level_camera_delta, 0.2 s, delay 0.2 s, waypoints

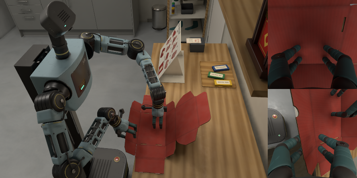R -92 988 755, 46 88 11, 87 -43 -22, 37, tips 19 -30 131, 19 24 130, -19 23 130, -19 -24 130. L 62 1016 856, 0 100 0, 15 0 99, 58, tips 19 36 131, 19 -38 131, -19 -37 131, -19 37 131. Base. Camera 1033, -5 66 75, 100 8 0

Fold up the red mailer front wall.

R536484498533492518503t500501501i500505501m500505501r500493502 L498509502500501500502t500501501i500500501m500500500 B500500500
